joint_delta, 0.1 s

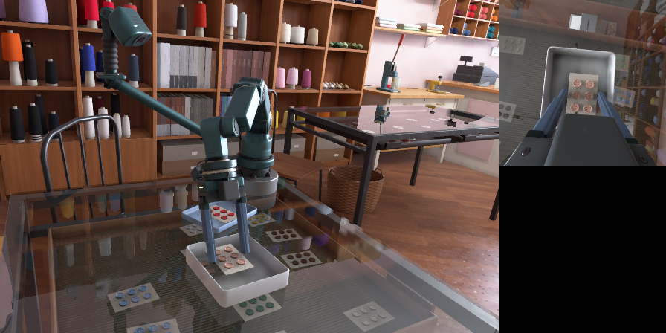R joints 36 56 54 17 55 -48, 373 -253 43, 36 3 -93, 8 -100 0, 59. Camera 936 -536 426, -83 46 -32, 46 88 8

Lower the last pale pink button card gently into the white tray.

R500513510504477492497
